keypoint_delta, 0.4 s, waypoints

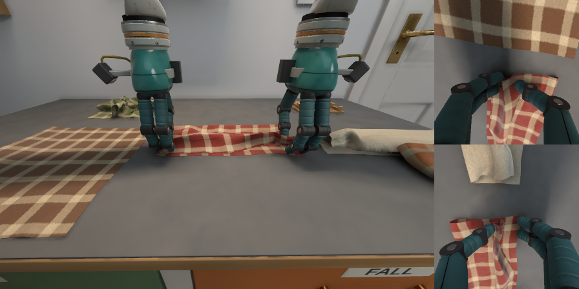R 139 138 256, 0 100 -1, 6 -1 -100, 34, tips 0 -27 146, 12 24 146, -12 23 147. L -98 140 263, 0 100 -1, -6 1 100, 20, tips 0 21 145, 12 -13 146, -12 -19 146. Base. Head 0 30. Camera 336, 0 50 87, 100 0 0

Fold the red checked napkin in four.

R500476500499500495499500504t500502500i500500500m500500500 L500484500500500508501500493t500501500i500492501m500498501 B500500500
